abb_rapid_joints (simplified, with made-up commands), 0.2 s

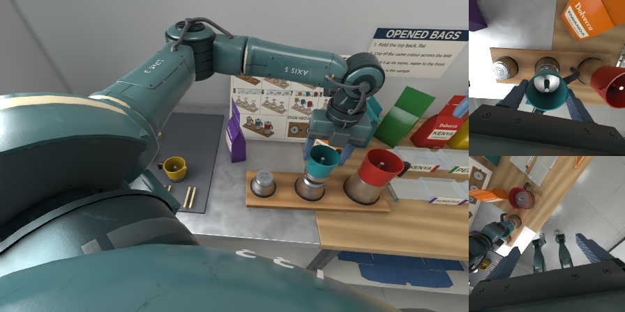R joints 121 17 -99 77 -62 98 -121, 478 -54 376, 0 0 -100, 0 -100 0, 110. L joints 91 36 -95 95 -90 86 91, 487 147 161, 1 0 -100, 53 -85 1, 73. Torso joints 389. Base. Head 45 47. Camera 86 56 537, 48 48 -73, 71 -71 0
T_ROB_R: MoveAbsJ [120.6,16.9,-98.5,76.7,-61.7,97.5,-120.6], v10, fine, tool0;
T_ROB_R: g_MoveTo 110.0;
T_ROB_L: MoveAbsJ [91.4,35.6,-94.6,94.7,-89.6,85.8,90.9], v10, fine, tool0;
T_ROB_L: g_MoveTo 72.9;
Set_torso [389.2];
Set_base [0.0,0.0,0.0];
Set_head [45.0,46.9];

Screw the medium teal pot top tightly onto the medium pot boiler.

T_ROB_R: MoveAbsJ [120.6,17.0,-98.5,76.8,-61.7,97.5,-120.5], v10, fine, tool0;
T_ROB_L: MoveAbsJ [90.5,35.3,-95.0,94.0,-90.4,84.8,90.6], v50, fine, tool0;
T_ROB_L: g_MoveTo 62.9;
Set_base [-0.1,0.1,0.0];
